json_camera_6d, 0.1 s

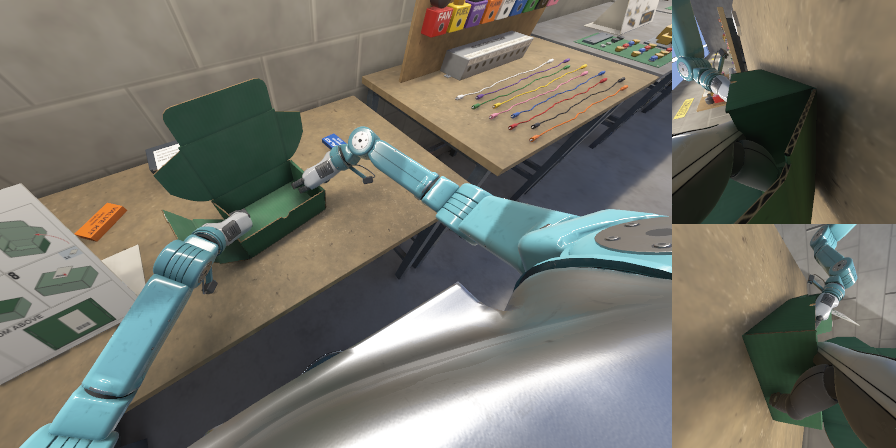R -90 -118 676, -45 7 89, -76 48 -43, 7, tips 17 39 124, 20 60 123, 4 61 123. L -279 -9 592, -55 -21 81, -78 49 -40, 0, tips 18 -41 124, 20 -53 126, 5 -52 124. Base. Head -28 56. Camera 522, 0 -56 -83
{"right": {"position": [-0.090, -0.118, 0.676], "rotation": [0.458, 0.873, 0.168, -0.765, 0.483, -0.426], "gripper": 0.007, "thumb": [0.017, 0.039, 0.124], "index": [0.020, 0.060, 0.123], "middle": [0.004, 0.061, 0.123]}, "left": {"position": [-0.279, -0.009, 0.592], "rotation": [0.315, 0.849, 0.425, -0.777, 0.488, -0.398], "gripper": 0.000, "thumb": [0.018, -0.041, 0.124], "index": [0.020, -0.053, 0.126], "middle": [0.005, -0.052, 0.124]}, "base": [0.000, 0.000, 0.000], "head": [-0.488, 0.978]}

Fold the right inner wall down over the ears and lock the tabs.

{"right": {"position": [-0.090, -0.120, 0.676], "rotation": [0.458, 0.868, 0.194, -0.752, 0.494, -0.435], "gripper": 0.009, "thumb": [0.018, 0.037, 0.123], "index": [0.020, 0.061, 0.123], "middle": [0.004, 0.063, 0.123]}, "left": {"position": [-0.280, -0.009, 0.595], "rotation": [0.313, 0.850, 0.424, -0.778, 0.485, -0.400], "gripper": 0.000, "thumb": [0.019, -0.067, 0.112], "index": [0.019, -0.030, 0.114], "middle": [0.005, -0.047, 0.121]}, "base": [0.000, 0.000, 0.000], "head": [-0.488, 0.978]}
